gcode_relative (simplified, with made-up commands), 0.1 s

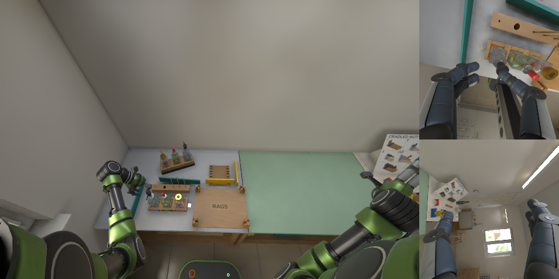R 393 -623 590, 61 -79 4, -2 3 100, 126, tips 0 -75 146, 12 74 147, -12 74 147. L 468 380 212, 0 0 -100, 16 -99 0, 35, tips 0 26 146, 12 -25 147, -12 -25 147. Base. Camera 111 3 1051, 66 2 -75, 3 -100 0

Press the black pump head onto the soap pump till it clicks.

T1 G91 G1 X0.0 Y-0.4 Z-0.2
T2 G91 G1 X0.1 Y-0.5 Z-2.7 A0.0 B0.0 C0.0 S34.8
